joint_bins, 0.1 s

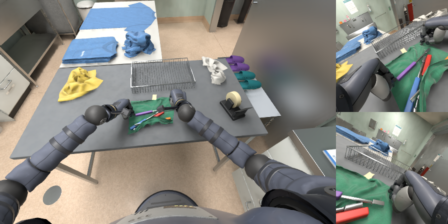R joints 24 19 -45 94 -15 -50 65, 618 -74 851, 43 18 -88, 90 -8 42, 0, tips 21 44 80, 17 50 125, 7 43 74, -10 40 67, -23 39 60. L joints 26 39 -44 106 30 -51 43, 545 127 856, 8 -30 -95, -98 17 -14, 0, tips 21 -44 80, 17 -47 124, 6 -44 74, -10 -40 66, -22 -39 60. Torso joints 736. Base. Head -6 54. Camera 122 -7 1438, 58 -6 -81, -10 -99 0

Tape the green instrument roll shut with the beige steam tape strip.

128 128 128 128 128 128 128 0 128 128 128 128 128 128 128 128 128 128 128 128 128 128 128 127 131 129 132 129 127 129 0 128 128 128 128 128 128 128 128 128 128 128 128 128 128 128 128 128 128 128 128 128
